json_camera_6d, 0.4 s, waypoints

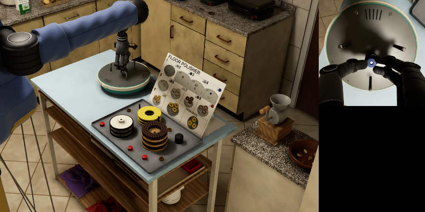R -208 -226 2510, -1 82 58, -31 55 -78, 14, tips 0 -22 159, 15 16 160, -15 14 162. Base. Camera 1393, 1 -81 -58
{"arm": {"position": [-0.208, -0.226, 2.510], "rotation": [0.950, 0.189, -0.246, -0.311, 0.546, -0.778], "gripper": 0.014, "thumb": [0.000, -0.022, 0.159], "index": [0.015, 0.016, 0.160], "middle": [-0.015, 0.014, 0.162]}, "base": [0.000, 0.000, 0.000]}

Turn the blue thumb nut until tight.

{"arm": {"position": [-0.206, -0.226, 2.511], "rotation": [0.419, 0.528, -0.739, -0.908, 0.233, -0.348], "gripper": 0.001, "thumb": [0.000, -0.009, 0.152], "index": [0.015, 0.005, 0.155], "middle": [-0.015, 0.002, 0.155]}, "base": [0.000, 0.000, 0.001]}
